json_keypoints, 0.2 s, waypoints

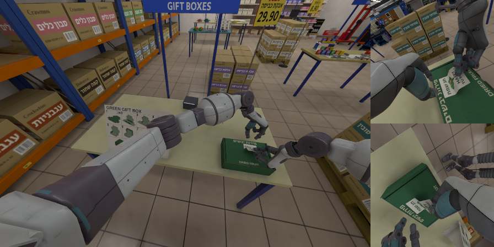R 587 -321 918, 72 48 -50, -61 9 -78, 0, tips 22 55 151, 25 70 153, 9 55 80. L 687 -324 919, -17 0 -99, 2 100 -1, 13, tips 21 -35 154, 23 -81 155, 9 -54 92. Base. Head 8 45. Camera 164 11 1499, 70 10 -71, 14 -99 0
{"right": {"points": [500.8, -378.9, 978.3, 593.1, -322.3, 925.6, 580.9, -320.5, 909.9], "thumb": [22.2, 54.9, 151.0], "index": [24.6, 69.6, 153.2], "middle": [9.0, 54.7, 79.7]}, "left": {"points": [707.6, -324.1, 1037.8, 687.7, -307.9, 919.4, 687.0, -340.6, 919.6], "thumb": [21.3, -34.7, 153.6], "index": [23.0, -81.2, 155.0], "middle": [8.8, -54.4, 92.4]}, "base": [0.0, 0.0, 0.000], "head": [0.140, 0.785]}

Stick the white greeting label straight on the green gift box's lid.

{"right": {"points": [495.7, -378.3, 973.9, 588.3, -321.9, 921.4, 575.8, -320.0, 905.3], "thumb": [22.3, 54.2, 150.9], "index": [24.6, 70.6, 153.2], "middle": [9.0, 54.3, 80.6]}, "left": {"points": [683.6, -324.1, 1024.6, 663.8, -307.8, 906.2, 662.9, -340.4, 906.4], "thumb": [21.2, -34.3, 153.4], "index": [22.9, -81.0, 155.0], "middle": [8.8, -54.4, 92.5]}, "base": [0.0, -0.1, 0.000]}
